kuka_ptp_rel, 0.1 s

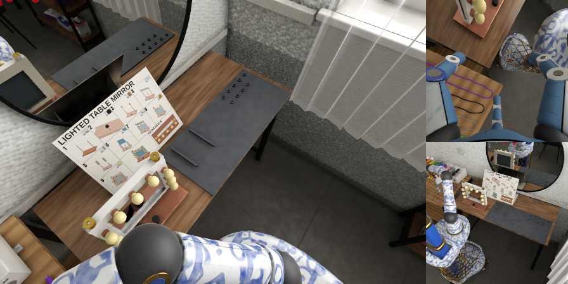R joints -26 41 48 80 -37 99 -106, 359 316 226, 0 -46 -89, -100 -3 2, 121, tips 0 -68 147, 59 34 147, -59 34 147. Torso joints 469. Base. Camera 171 97 905, 30 -41 -86, -80 -60 0

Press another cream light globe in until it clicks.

GRIP(121.3)
